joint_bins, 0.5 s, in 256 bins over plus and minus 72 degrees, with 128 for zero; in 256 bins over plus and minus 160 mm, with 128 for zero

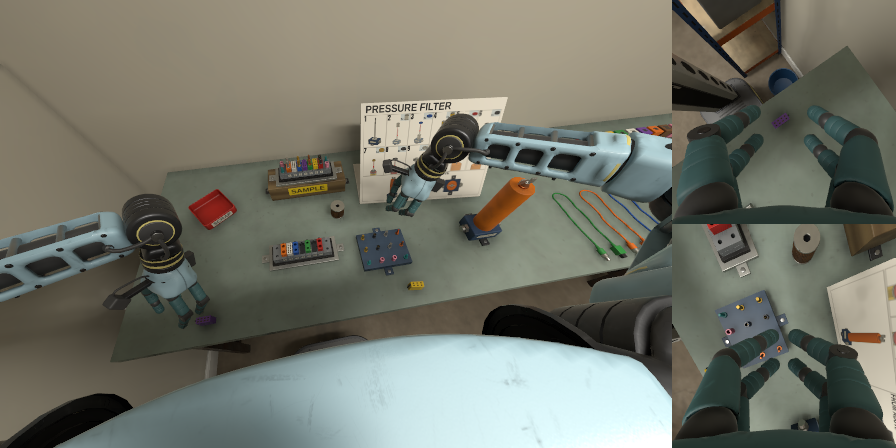R joints 96 70 -109 117 -88 64 -113, 436 -236 141, 9 23 -97, 93 -37 0, 9, tips 19 -13 131, 19 12 131, -19 12 131, -19 -13 131. L joints 84 68 -103 130 -92 101 116, 276 289 128, -36 27 -89, 60 80 0, 48, tips 19 32 131, 19 -32 131, -19 -32 132, -19 32 131. Torso joints 792. Base. Head -11 58. Camera 121 -13 617, 52 -10 -85, -19 -98 0

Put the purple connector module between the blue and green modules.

128 128 128 128 128 128 128 22 128 128 128 128 128 128 128 128 128 128 128 128 116 138 127 121 134 109 157 109 128 128 128 128 128 128 128 128 128 128 128 128 128 128 128 128 128 128
